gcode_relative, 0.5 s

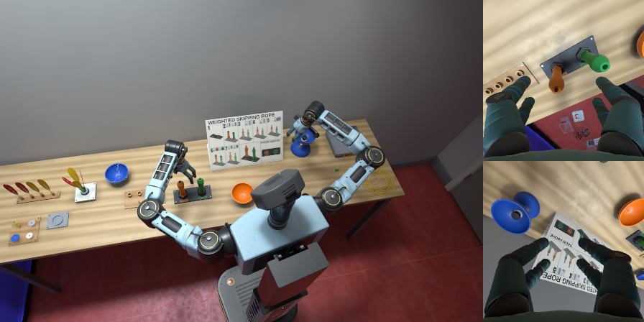R 492 -345 322, 24 10 -97, -39 92 -1, 42, tips 19 -29 131, 19 29 131, -19 29 131, -19 -29 131. L 539 226 194, -6 -3 -100, -64 -77 6, 95, tips 19 55 131, 19 -56 132, -19 -55 132, -19 56 132. Base. Camera -270 315 1541, 49 -24 -84, -39 -92 4

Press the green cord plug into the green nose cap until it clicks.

T1 G91 G1 X-0.1 Y-0.8 Z-0.2 A0.0 B0.0 C0.0 S41.7
T2 G91 G1 X-29.7 Y-107.9 Z-8.6 A-0.2 B1.5 C-5.7 S47.7
T2 M100 (thumb) -0.1 -24.3 -18.8
T2 M100 (index) 0.0 20.6 -15.6
T2 M100 (middle) 0.0 20.6 -15.6
T2 M100 (ring) 0.0 -20.6 -15.6
